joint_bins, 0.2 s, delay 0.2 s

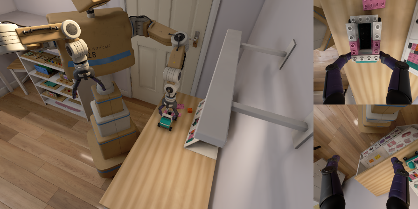R joints 115 15 -88 123 -84 24 109, 283 -122 1081, 0 0 -100, 0 100 0, 126, tips 0 -74 146, 0 74 147. L joints 91 26 -117 79 -63 6 1, 437 270 869, -1 -1 -100, 79 61 -1, 57, tips 0 36 145, 0 -37 146. Torso joints 557. Base. Camera 1023 -150 1660, -62 36 -70, 46 89 5

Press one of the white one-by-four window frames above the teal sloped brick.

128 128 128 128 128 128 128 255 128 128 128 128 128 128 127 128 128 128 129 127 128 85 128 124 127 128 134 124 128 128 128 128
